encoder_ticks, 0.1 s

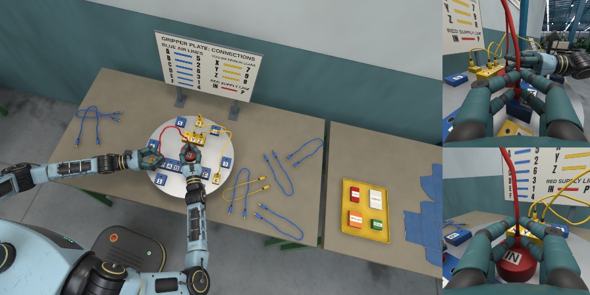R joints 15 51 -37 93 24 13 116, 603 -216 941, 85 52 0, 52 -85 1, 2, tips 19 -7 132, 19 11 132, -19 13 131, -19 -9 131. L joints 34 21 -66 89 32 3 100, 520 -121 941, 53 -85 0, -85 -53 3, 0, tips 18 12 130, 19 -2 125, -19 -9 129, -19 13 131. Torso joints 704. Base. Camera 212 -443 1939, 41 9 -91, 36 -93 7
2221,2625,1631,3110,2317,2193,3364,2,19,-7,132,19,11,132,-19,13,131,-19,-9,131,2436,2291,1299,3061,2407,2086,3182,0,18,12,130,19,-2,125,-19,-9,129,-19,13,131,704,0,0,2048

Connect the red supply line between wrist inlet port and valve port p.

2223,2620,1627,3101,2305,2194,3376,1,19,19,116,19,-25,108,-19,-22,109,-19,25,108,2438,2289,1292,3049,2409,2089,3184,0,19,-8,120,19,18,113,-19,19,112,-19,-19,111,704,0,0,2048
